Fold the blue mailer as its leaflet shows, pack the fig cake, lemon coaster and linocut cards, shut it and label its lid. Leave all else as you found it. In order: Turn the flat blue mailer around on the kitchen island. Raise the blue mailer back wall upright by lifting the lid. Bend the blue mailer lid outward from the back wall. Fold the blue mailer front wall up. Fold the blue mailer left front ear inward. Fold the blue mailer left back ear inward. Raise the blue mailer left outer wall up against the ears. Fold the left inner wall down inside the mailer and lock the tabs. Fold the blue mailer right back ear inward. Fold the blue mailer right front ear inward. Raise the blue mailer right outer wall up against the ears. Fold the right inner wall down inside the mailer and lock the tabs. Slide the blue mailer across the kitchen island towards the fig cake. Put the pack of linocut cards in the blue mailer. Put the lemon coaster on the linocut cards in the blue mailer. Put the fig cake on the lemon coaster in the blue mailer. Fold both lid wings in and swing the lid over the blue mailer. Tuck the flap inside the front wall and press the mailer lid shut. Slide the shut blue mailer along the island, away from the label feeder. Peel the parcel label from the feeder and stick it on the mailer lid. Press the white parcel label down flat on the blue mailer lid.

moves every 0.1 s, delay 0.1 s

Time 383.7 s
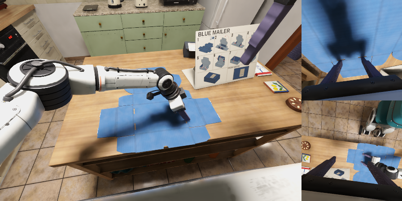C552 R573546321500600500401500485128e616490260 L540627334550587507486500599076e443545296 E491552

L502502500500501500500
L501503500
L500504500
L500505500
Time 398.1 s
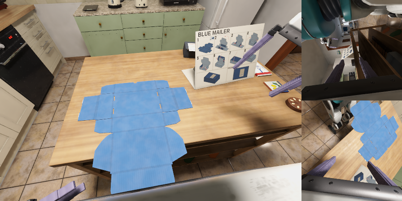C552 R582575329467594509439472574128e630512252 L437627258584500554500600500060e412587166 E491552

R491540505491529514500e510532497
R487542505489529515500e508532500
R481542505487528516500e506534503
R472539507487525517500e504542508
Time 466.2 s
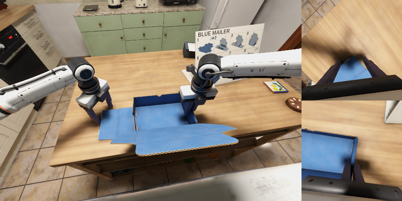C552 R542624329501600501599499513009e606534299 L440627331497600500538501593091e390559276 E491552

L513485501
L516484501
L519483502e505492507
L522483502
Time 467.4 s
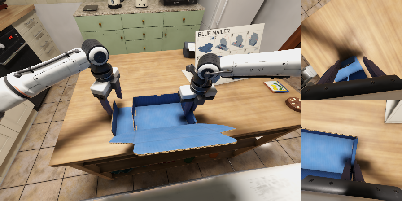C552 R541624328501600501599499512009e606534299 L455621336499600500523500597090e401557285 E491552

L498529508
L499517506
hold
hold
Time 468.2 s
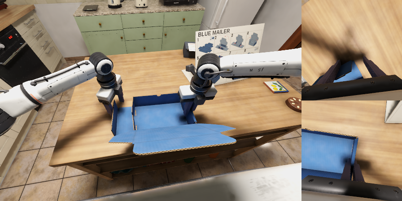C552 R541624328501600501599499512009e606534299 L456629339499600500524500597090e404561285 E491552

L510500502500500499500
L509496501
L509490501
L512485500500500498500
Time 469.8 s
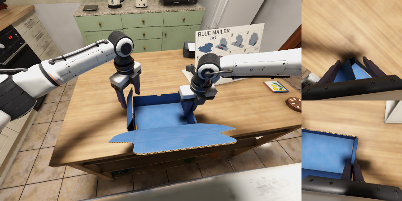C552 R541624328501600501599499513009e606534299 L475614341499600500552501585090e418552293 E491552

L505498496501489499500
L502498494500488500500
L501499491500489500500
L501499489500490500500
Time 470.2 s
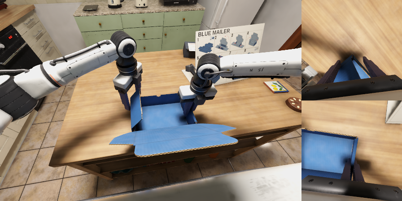C552 R541624328500600501599499514009e606534299 L477613338500600501538500593090e417553292 E491552

L500499490500491500500
L500500494500494500500
hold
hold
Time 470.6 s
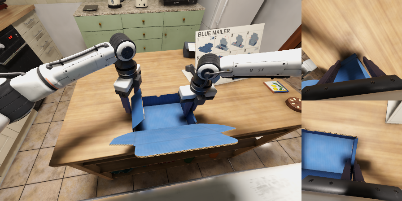C552 R541624328500600501599500514009e606534299 L477613335499600501529499596090e416554292 E491552

hold
L499495497492497502500
L498490494484494504500
L500489497481494505500e534481511
L501491500481497505500e541478510
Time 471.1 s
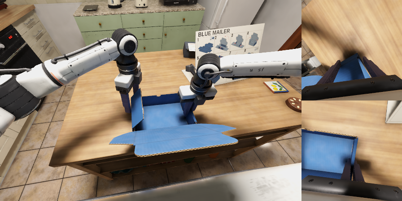C552 R540624328500600501599500513009e606534299 L476610333496599485524516596090e425549295 E491552

L503492501484494503500
L506496499491485501500
L508500498497478500500
L509502498501475500500
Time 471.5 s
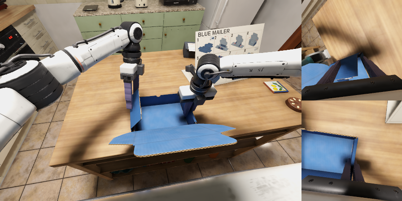C552 R540624328500600501599500513009e606534299 L478607333497594465507535593090e435547296 E491552

L509503499505474501500
L510504502509475502500
L510507504512475503500e477506496
L510511506511474503500e481503496
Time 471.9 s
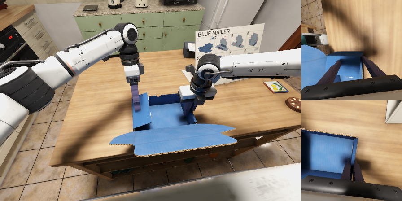C552 R541624328500600501599500513009e606534299 L482609333507597475471526592090e426550295 E491552

L508512506509476504500e490504497
L505511505508483504500
L503508503506490504500
L501505501
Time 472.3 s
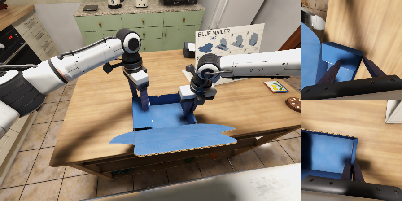C552 R540624328500600501599500513009e606534299 L485613335506599491443511582090e423551294 E491552

L500502500501499501500
hold
hold
hold
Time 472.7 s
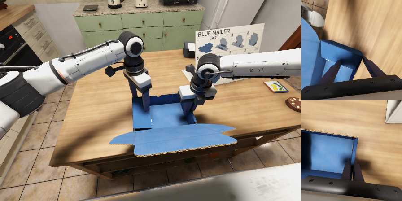C552 R540624328500600501599500513009e606534299 L485613335505600493441508580090e423551294 E491552

L498501499501501500532
L498501497502502501500
L498501495502502502500
L498501494502500502500
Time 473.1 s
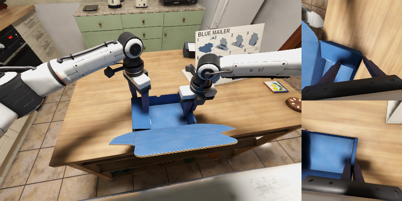C552 R540624328500600501599500514009e606534299 L485613334504600495443506582096e421551294 E491552

L494500492502489502500
L490500491502477502488
L490500489502471502500
L493500487502470502462
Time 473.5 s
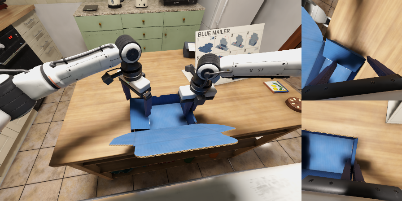C552 R540624328500600501599500514009e606534299 L481613330501600499421501562122e416552292 E491552

L497501485501471502500
L501502484500471501460e496503498
L504503486500470500469
L506504487499471500486
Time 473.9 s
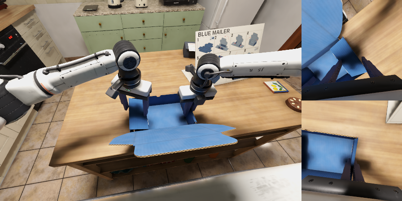C552 R540624328500600501599500514009e606534299 L481613323500600501402500521067e414554291 E491552

L507506488499473500500
L506507491499476500500
L503508495500486500500
L499510498500495500495
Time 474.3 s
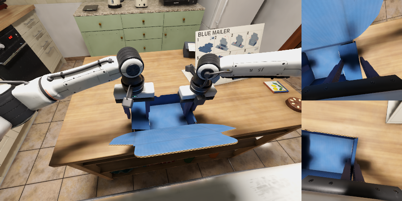C552 R540624328500600501599500514009e606534299 L484616320500600501401500488066e415558291 E491552

L495511499
L493511500
L493511500
L493510500500501500492
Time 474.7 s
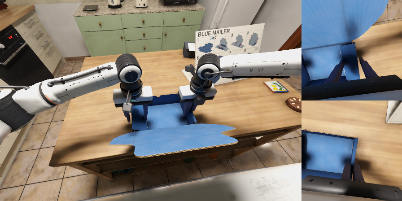C552 R540624328500600501599500514009e606534299 L481620319500600500401500487062e413560289 E491552

L493509500
L494508500500500500488
L496507500
L496507500500500501460
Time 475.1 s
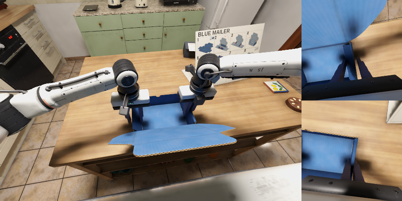C552 R540624328500600500599500514009e606534299 L479623319501600501401501487042e411562288 E491552

L497507500499500501460
L497503500499500501476
hold
hold
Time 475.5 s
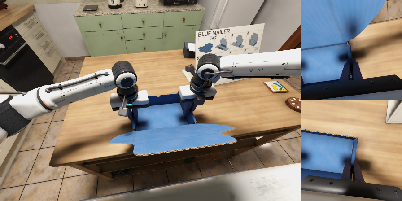C552 R540624328500600501599500513009e606534299 L478625319500600500401500487008e410562287 E491552

hold
hold
hold
hold
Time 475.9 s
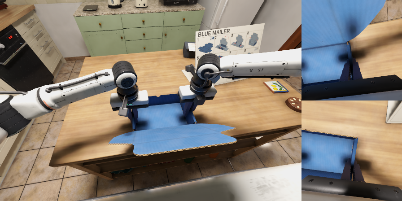C552 R540624328500600501599500513009e606534299 L478625319500600500401500487008e411562287 E491552

L502502500500501500540
L502502500500501500540
L502502500500501500540
L502502500500501500540
L501502500500500500540
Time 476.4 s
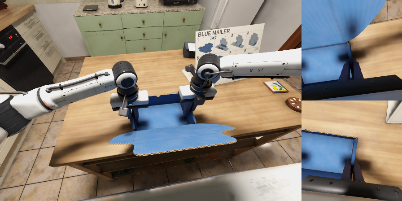C552 R540624328500600500599500513009e606534299 L479625319500600500401500487034e411562287 E491552

L500500500500500500540
L500500500500500500538
hold
hold
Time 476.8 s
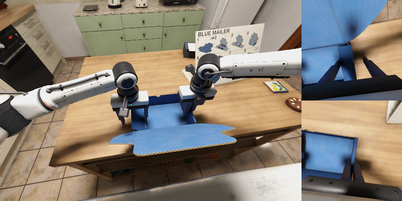C552 R540624328500600500599500513009e606534299 L479625319500600500401500487090e411562287 E491552

hold
L498501503500508501510
L495502508500522503500
L493501509500527505511e505488506
L493498505501523507500
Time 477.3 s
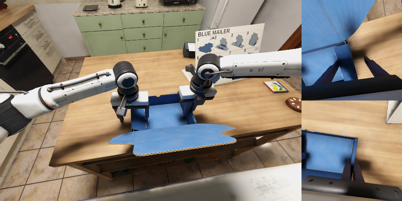C552 R540624328500600500599500514009e606534299 L477626321497600501400497508110e412560289 E491552

L494495502502519508500
L493494501502518508500
L493490501503521509500
L493483500505527512500
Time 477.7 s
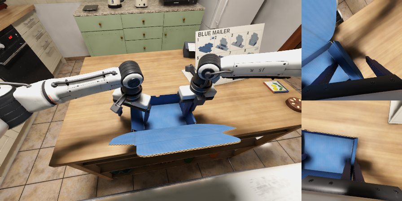C552 R539624328497600500599503515009e606534299 L475624322487599506408485536112e414555291 E491552

L497478498507530513500
L503475496508528513500
L505477497508523510500
L504480498505518506500
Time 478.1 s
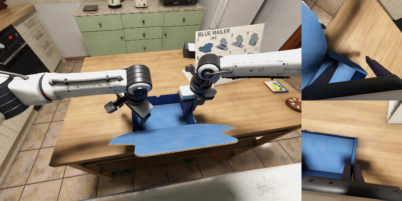C552 R540624328499600500599501514009e606534299 L475614322475593526434464566112e418547294 E491552

L504485499501517502500
L506493502499521501500e493488499
L507499503499523501500
L506502501500523501500
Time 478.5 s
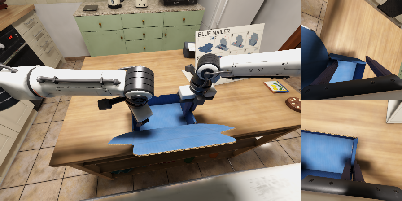C552 R540624328500600500599500513009e606534299 L478609322482592535457460581112e415542293 E491552

L503505500500519501500
L499510499499513501500
L496513499499508501500
L493514499499505501500
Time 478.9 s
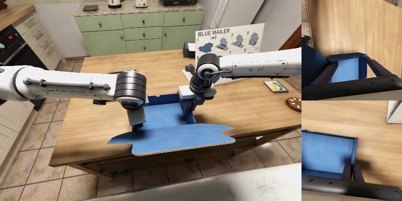C552 R539624328500600500599500513009e605534299 L481611322492592539478460589112e411543292 E491552

L493515500
L493518500
L494521499
L494521498500501503500
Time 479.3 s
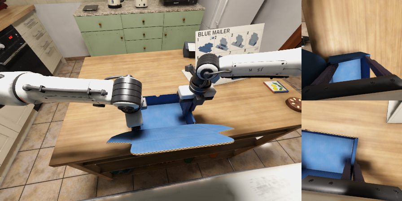C552 R539624328500600500599500513009e605534300 L480614323494592539480460590110e410545291 E491552

L494523497499500503500
L495524497498499502500
L495524497497497501500
L496523497496496500500
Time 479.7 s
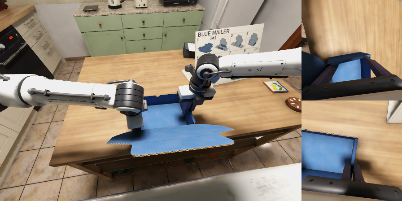C552 R539624328500600500599500513009e605534300 L480615323492591542482458589109e411546292 E491552

L497523497496494500500
L498522497496490499500
L500522497496487499500
L501522496495486499500
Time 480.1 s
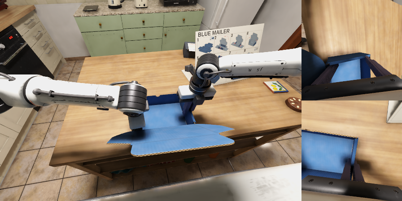C552 R540624328500600500599500513009e606534300 L481616324489590543478456587109e414547293 E491552

L501522496494488498500
hold
hold
hold
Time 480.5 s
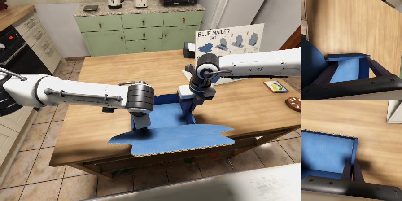C552 R540624329500600500599500513009e605534300 L481616324485589543471455585110e417548294 E491552

L495511494493502498500
L492502493493509498500
L491498493494511499500
L494498495497508499500
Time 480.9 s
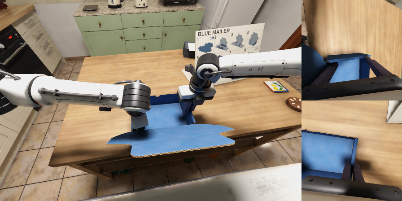C552 R540624328500600500599500514009e606534299 L480615322490591541479458588111e411546291 E491552

L495505497497505500500
L495512498
L495516498e499502499
L495518497e500504499
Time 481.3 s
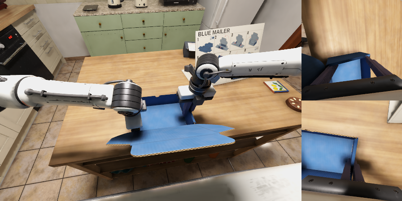C552 R539624328500600500599500513009e605534300 L480615323494591541482458589111e410546291 E491552

L495520497497500502500
L495521497497499501500
L496522497496498501500
L497522497495497500500
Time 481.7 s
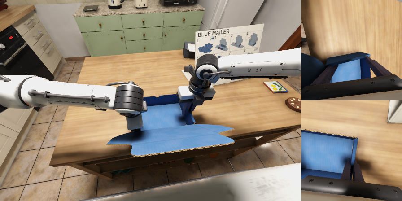C552 R539624328500600500599500513009e605534300 L480616323492590543482456588111e411547292 E491552

L498521497495493500500
L500521498494489499500
L502521497494487498500
L501521497493488498500
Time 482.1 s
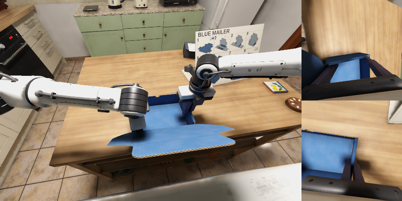C552 R539624328500600500599500514009e605534300 L481616324488589544476455586110e415548293 E491552

L500520496493491498500
L499520496
hold
hold
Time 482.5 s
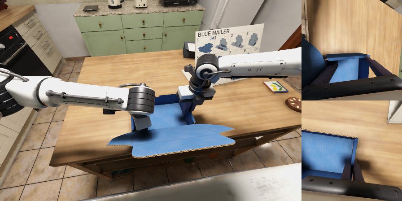C552 R539624328500600500599500514009e605534300 L481616324485589544470454584112e417548294 E491552

L499509496492495498500
L500498496492494497500
L501491497494494497500
L504487500497495498500
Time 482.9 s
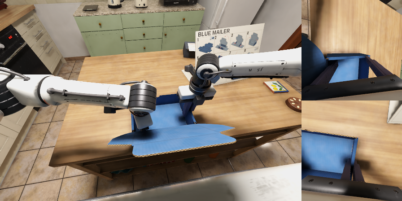C552 R540624328500600500599500514009e606534299 L481615323484591539466458584112e418547293 E491552

L504492500498497499500
L502498500
hold
hold
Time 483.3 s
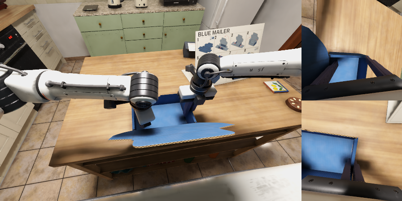C552 R540624328500600500599500513009e606534299 L483612323484592536463460584112e419546294 E491552

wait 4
L499501500
hold
L500501501
hold
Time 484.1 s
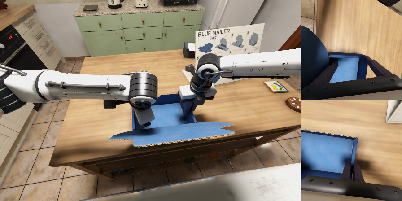C552 R540624328500600500599500513009e606534299 L482612323484592536463460584112e418546294 E491552

L500493500
L500478499
L495463499e494479500
Re498499501 L487454497499500500500e487461497
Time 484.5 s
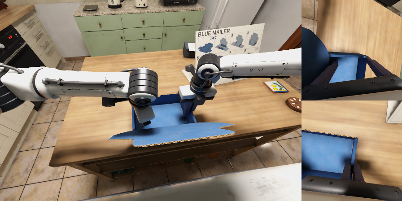C552 R540624328500600500599500513009e606534299 L482606322484592536463460584112e417541294 E491552

R507502503 L474458491495502499500e471462490
R518502506500498500500 L460471485491505499500
R530502510500496499500 L451485481489507498460
R540501514500494499500 L447496478488507498460
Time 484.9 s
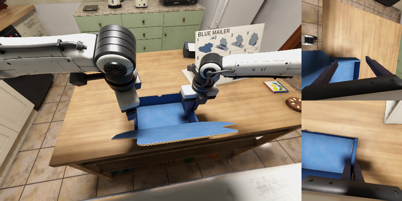C552 R545624330500600500599500516009e610534296 L469590317487595529467468589112e400531286 E491552

R546501516500494500500 L447503476487508497460
R547501516500494500500 L447506476487508497500
R546501516500494499500 L450507476489507497460
R546501516500494499500 L454507477490506497472
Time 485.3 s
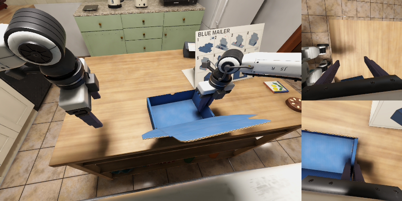C552 R564624337499600500597500525009e618535287 L445590307495599512477487596077e378535267 E491552

R544501515500494499500 L462505482491506498500e476503465
R540501513500494499500 L472504486493504499500e485500475
R533501511500496499500 L483503492496502499500
R525501509500497499500 L493502497
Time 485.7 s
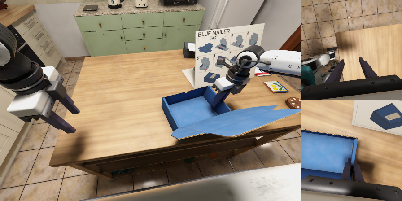C552 R582624343500600500594500534009e622536282 L430592299500600501484499599060e370536255 E491552

R516501506500498499531
R507501502
hold
hold
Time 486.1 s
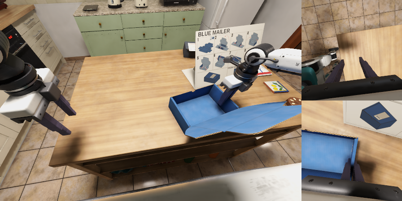C552 R588624345500600500593500536015e622536281 L429593299500600501484499599060e370537255 E491552

hold
hold
R500495501
R500487501
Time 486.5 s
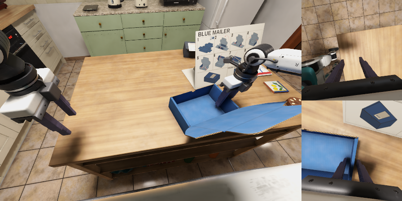C552 R588624345501600500593499536040e622536281 L429593299500600501484499599060e370536255 E491552

R500479500
R500473499
R499469500
R499468500e501489497
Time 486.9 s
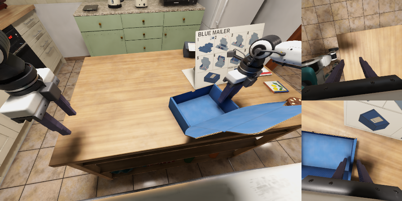C552 R588614345501600500593499536040e623533280 L429593299500600501484499599060e370537255 E491552

R500469500500503500540
R500468500500508500540
R500468500499513500540
R500469500499517500540
